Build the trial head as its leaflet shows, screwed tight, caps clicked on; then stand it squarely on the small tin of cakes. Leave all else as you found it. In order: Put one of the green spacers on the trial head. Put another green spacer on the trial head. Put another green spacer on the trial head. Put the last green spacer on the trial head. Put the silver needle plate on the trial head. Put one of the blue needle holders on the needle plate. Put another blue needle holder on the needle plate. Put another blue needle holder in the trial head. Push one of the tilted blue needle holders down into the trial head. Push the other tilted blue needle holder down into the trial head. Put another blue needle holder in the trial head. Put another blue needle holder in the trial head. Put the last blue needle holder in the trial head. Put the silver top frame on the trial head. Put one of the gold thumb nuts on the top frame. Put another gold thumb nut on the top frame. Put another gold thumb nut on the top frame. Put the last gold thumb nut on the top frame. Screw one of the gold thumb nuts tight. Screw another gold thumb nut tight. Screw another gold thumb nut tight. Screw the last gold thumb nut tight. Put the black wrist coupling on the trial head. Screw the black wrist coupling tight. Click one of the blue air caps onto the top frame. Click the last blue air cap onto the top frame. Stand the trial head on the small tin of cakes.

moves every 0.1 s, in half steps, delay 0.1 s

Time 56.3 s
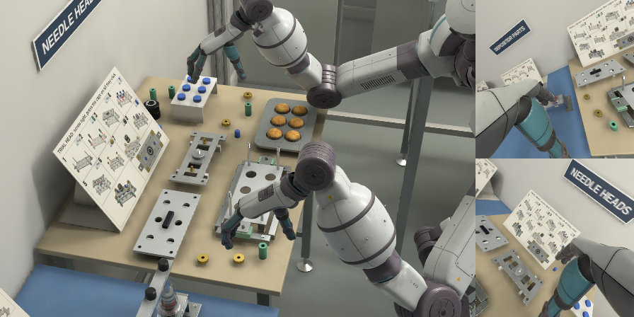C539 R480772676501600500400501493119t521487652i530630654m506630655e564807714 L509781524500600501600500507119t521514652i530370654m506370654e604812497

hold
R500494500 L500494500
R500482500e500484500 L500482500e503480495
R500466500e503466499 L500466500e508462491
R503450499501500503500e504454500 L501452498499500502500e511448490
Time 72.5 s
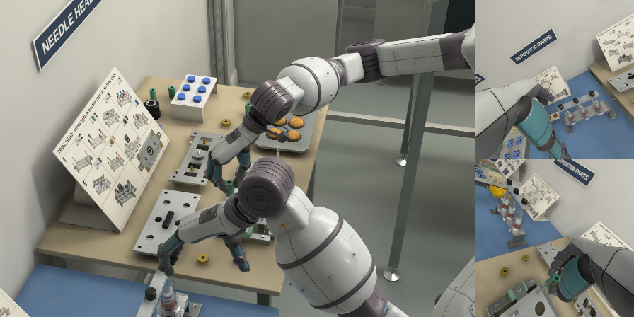C539 R491796584500600500404500472012t522542653i533573654m509575654e590761678 L483745471500600500600500495119t521514652i530370654m506370654e585766431

R500524500
R500548500
R500566500t500507498m499496499
R498566499e510520495
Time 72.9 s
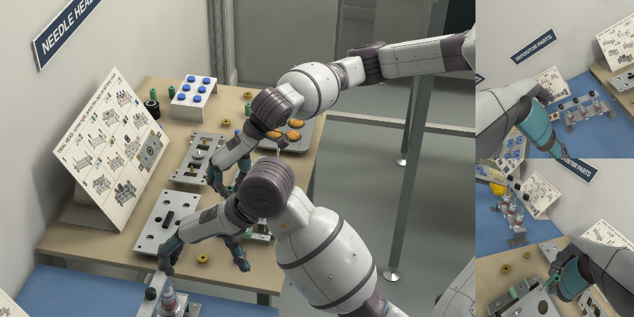C539 R491803584500600500404500471012t522542653i533573654m509575654e591763678 L483745471500600500600500495119t521514652i530370654m506370654e585766431

R498558499500500500500
R498544499t500505499i500499500m500498499
R500528500t500502500m500499500
R501514498t500499500i500501500m500501500
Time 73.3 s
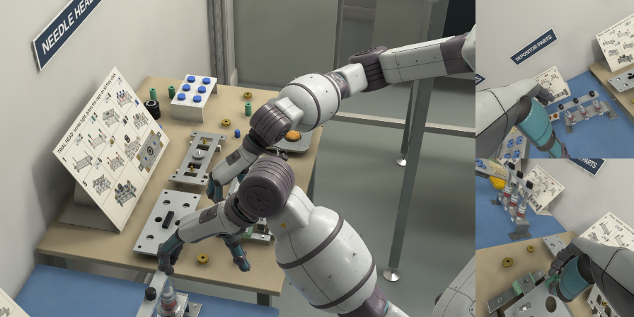C539 R491813584500600500404500471012t522542653i533573654m508575654e593767677 L483745472500600500600500495119t521514652i530370654m506370654e584766431

hold
Rt500499500i500501500m500501500
R500500500i500502500m500502500
Rt500497500i500503500m500504500
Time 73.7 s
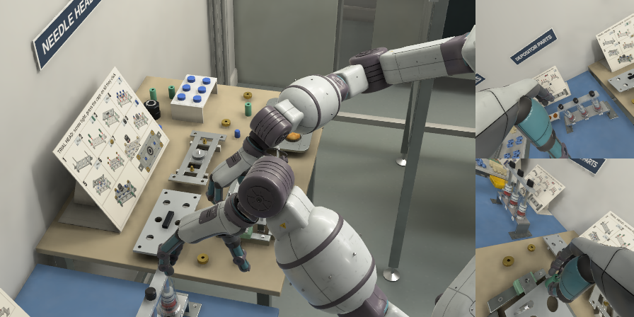C539 R491815584500600500404500471015t521540653i534574654m508576654e593768677 L483745471500600500600500495119t521514652i530370654m506370654e585766431

Rt500493500i500508500m500507500
Rt500491500i500510500m501509500
hold
Rt500496500
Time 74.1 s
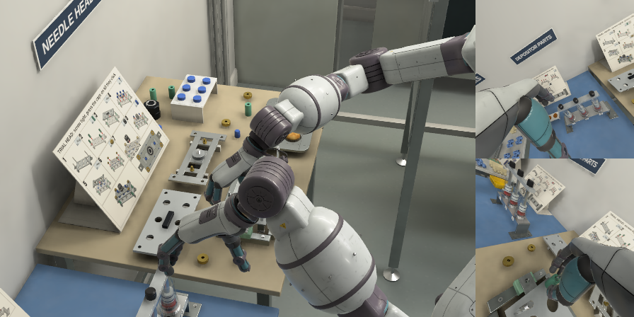C539 R491815584500600500404500471028t521534653i534582654m508583654e593768677 L483745471500600500600500495119t521514652i530370654m506370654e585766431

hold
Ri500501500
R500496500
R500494500
R500494500
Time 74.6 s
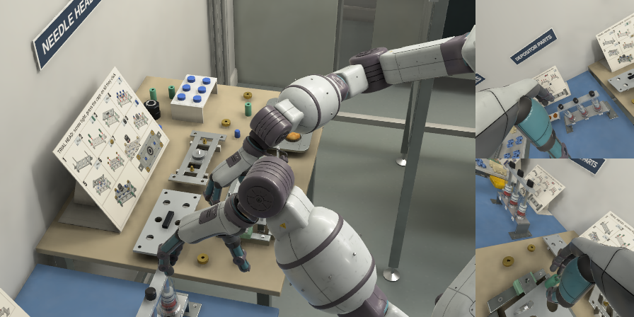C539 R491814584500600500404500471036t521530653i534586654m509587654e593768677 L483745471500600500600500495119t521514652i530370654m506370654e585766431

R500486500
R500472500
R500466500
R500468500
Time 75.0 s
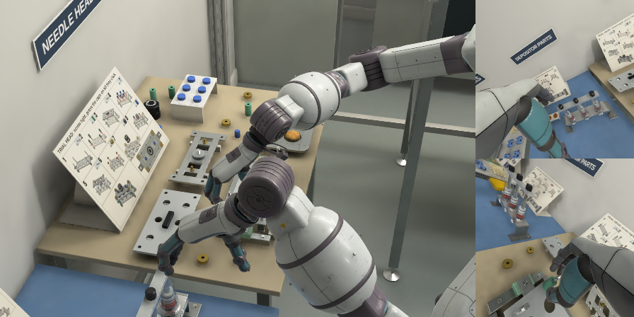C539 R491810584500600500404500471036t521530653i534586654m509587654e593767677 L483745471500600500600500495119t521514652i530370654m506370654e584766431

R500476500
hold
hold
hold
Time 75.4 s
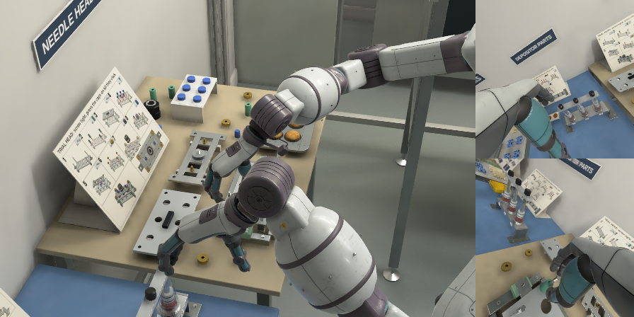C539 R491806584500600500404500471036t521530653i534586654m509587654e592765677 L483745471500600500600500495119t521514652i530370654m506370654e585766431

Re504512493
Re511538479
R502500501e519558467
R501502503e521564461
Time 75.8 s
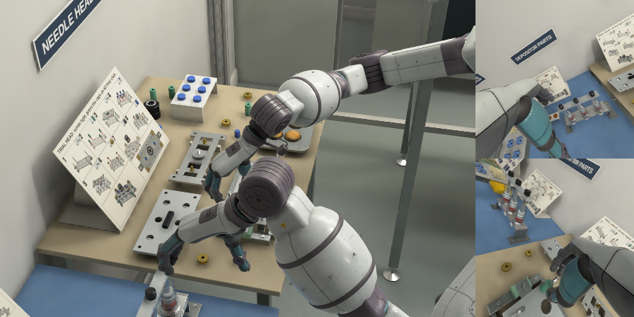C539 R491806584500600499404500471036t521530653i534586654m509587654e593769675 L483745471500600500600500495119t521514652i530370654m506370654e585766431

R499500502e520564454
R501502503e521562449
R501502503e520560446
Re519558441
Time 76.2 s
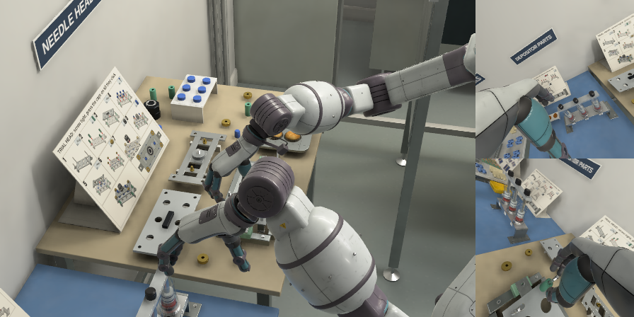C539 R491806584500600499404500471036t521530653i534586654m509587654e598783666 L483745471500600500600500495119t521514652i530370654m506370654e585766431

R502504501e518556435
R500502500503502499500e517552433
R500502500e515548429
R500502500e514546426
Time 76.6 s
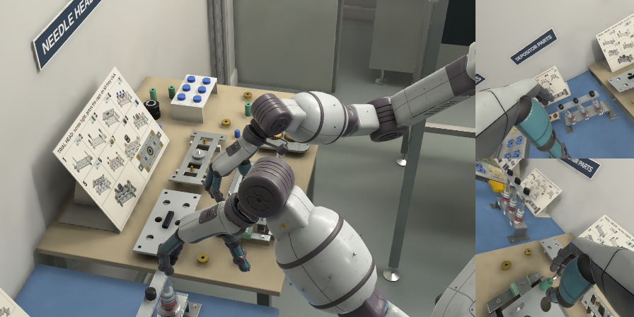C539 R491806584500600499404500471036t521530653i534586654m509587654e602795653 L483745471500600500600500495119t521514652i530370654m506370654e585766431

R502502501e517544423
R502502501e514538419
Re512532415
R500502500503500499500e510528414
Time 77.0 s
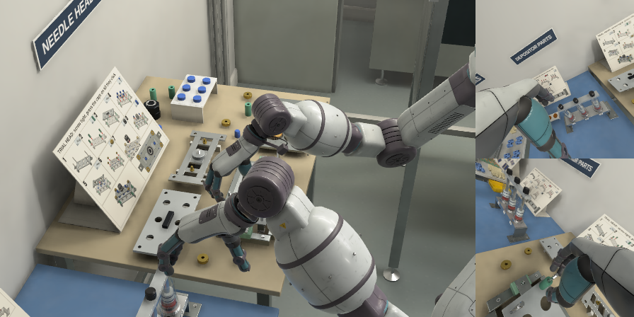C539 R491806584500600499404500471036t521530653i534586654m509587654e606804636 L483745471500600500600500495119t521514652i530370654m506370654e584766431

R501502498e506518435
Re502508471
hold
R499500502
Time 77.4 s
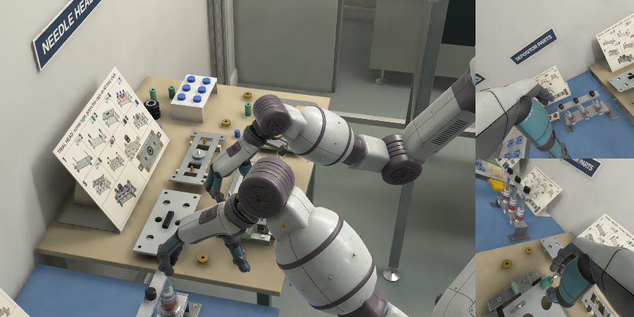C539 R491806584500600500404500471036t521530653i534586654m509587654e608809623 L483745471500600500600500495119t521514652i530370654m506370654e584766431

R499500502500500500500
hold
R499486497e492492516
R499462497e477476547
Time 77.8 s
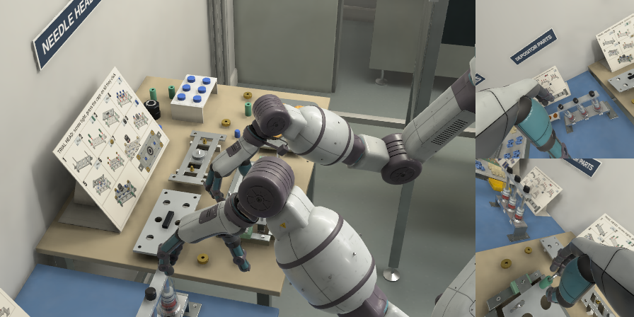C539 R491806584500600500404500471036t521530653i534586654m509587654e608809623 L483745471500600500600500495119t521514652i530370654m506370654e584766431

R501448517t500497500i500503500m500503500e473468561
R505456548e486476555
R506470575498502499500
R509484596
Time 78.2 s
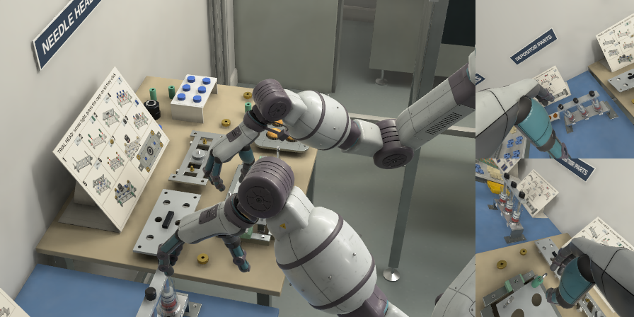C539 R491797591500600500404500471041t521528653i534589654m509589654e604803634 L483745471500600500600500495119t521514652i530370654m506370654e585766431

R510494606500502500500
R511498612
R509496611500502500500
R509494611
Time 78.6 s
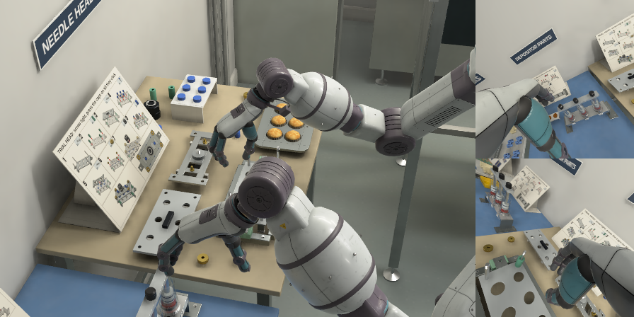C539 R493795614500600500404500473042t521527653i534589654m509589654e608802647 L483745471500600500600500495119t521514652i530370654m506370654e585766431

R509496611499504497500
R509498611
R510498609500502500500e524488544
R510500609
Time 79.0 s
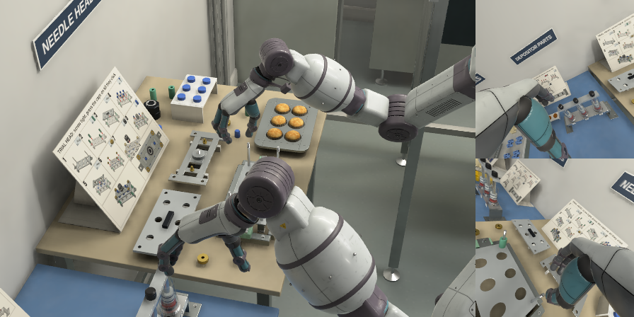C539 R495794638500600500403500475042t521527653i534589654m509589654e614799659 L483745471500600500600500495119t521514652i530370654m506370654e585766431

R510506609502502501500
R510514609500504500500
R509518608
R509518608501502498500
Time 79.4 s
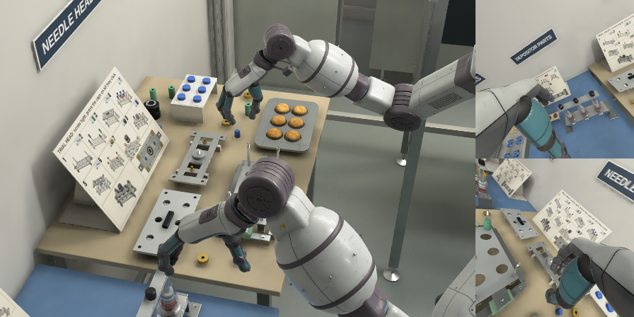C539 R497796662500600499403500476042t521527653i534589654m509589654e619796669 L483745471500600500600500495119t521514652i530370654m506370654e585766431

R509520608503502499500e520486532
R509522608502504501500
R510522606
R510520609
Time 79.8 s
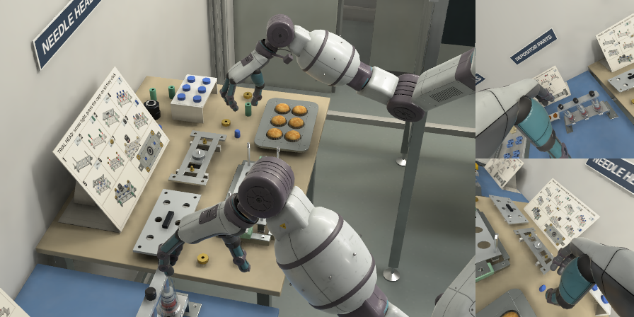C539 R498800682500600499402500478042t521527653i534589654m509589654e624793676 L483745471500600500600500495119t521514652i530370654m506370654e585766431

R511520605500502500500
R510520599
R508516586503502499500
R505512565
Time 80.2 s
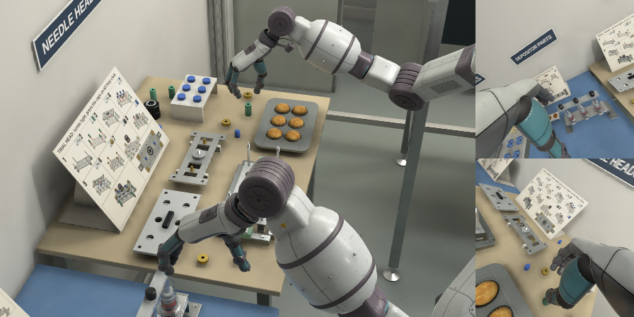C539 R501804705500600499402500479042t521527653i534589654m509589654e626788683 L483745472500600500600500495119t521514652i530370654m506370654e585766431

R503508540502502501500
hold
hold
R500500500
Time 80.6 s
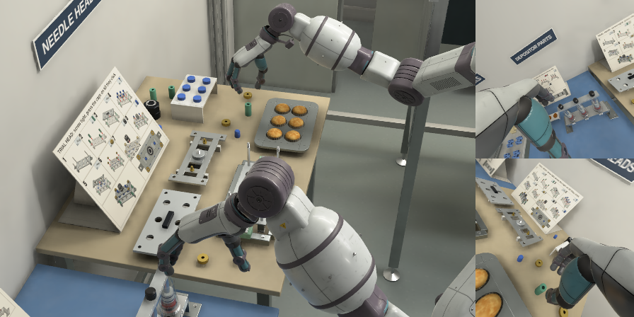C539 R501806715500600499402500480042t521527653i534589654m509589654e626785686 L483745471500600500600500495119t521514652i530370654m506370654e585766431

R500500500
hold
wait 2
R500500500e488510485
Re477520466
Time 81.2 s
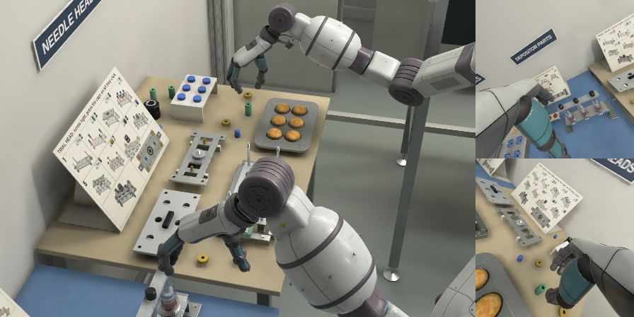C539 R501806715500600500402500480042t521527653i534589654m509589654e626785686 L483745471500600500600500495119t521514652i530370654m506370654e585766431

R500502500e469524456
Re465522454
Re465520454
R501502498e467516459
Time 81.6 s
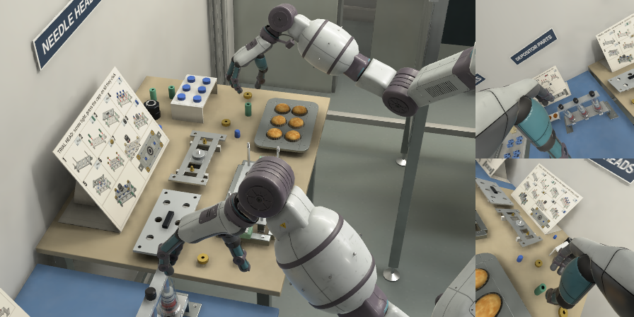C539 R501806715499600499402499480042t521527653i534589654m509589654e620790677 L483745471500600500600500495119t521514652i530370654m506370654e585766431

R500500500501500498500e480506475
hold
hold
hold
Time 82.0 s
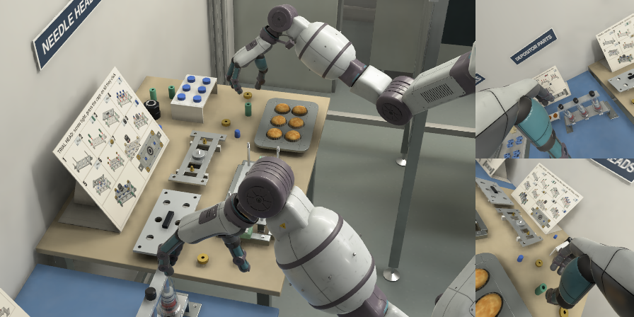C539 R501806715500600500402500480042t521527653i534589654m509590654e616792672 L483745471500600500600500495119t521514652i530370654m506370654e585766431

hold
R500506500500508500500
R500514500501516498500
R500524500501522498500
